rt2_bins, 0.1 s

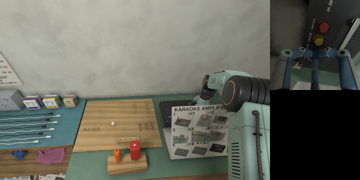R 587 -197 94, 0 1 -100, 98 -20 0, 15, tips 0 -16 132, 14 8 132, -14 8 132. Base. Camera 55 209 762, 75 -1 -66, -2 -100 0

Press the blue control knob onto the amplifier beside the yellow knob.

0 128 128 125 128 128 128 254 128 128 128 128 128 128 128 128 128 128 128 128
